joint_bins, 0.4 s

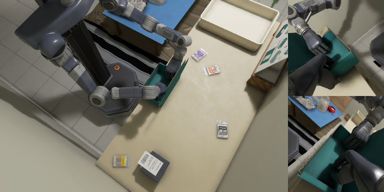R joints 7 50 -37 64 54 -89 -62, 536 -29 20, 5 -12 -99, -3 99 -12, 15, tips 15 32 124, 21 62 126, 4 62 125, -13 62 122, -28 64 109. L joints 29 47 -41 67 67 -93 -77, 532 136 22, 6 0 -100, 3 100 0, 17, tips 16 -34 123, 21 -66 125, 4 -65 124, -13 -65 121, -28 -65 109. Torso joints 532. Base. Camera 795 -418 1194, -26 26 -93, 83 56 -7

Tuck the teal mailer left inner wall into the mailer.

129 128 128 129 128 128 128 62 128 128 128 128 128 128 128 128 128 128 128 128 128 128 128 128 128 128 128 128 128 129 0 129 124 126 128 130 127 128 131 128 128 130 127 128 130 128 128 128 128 128
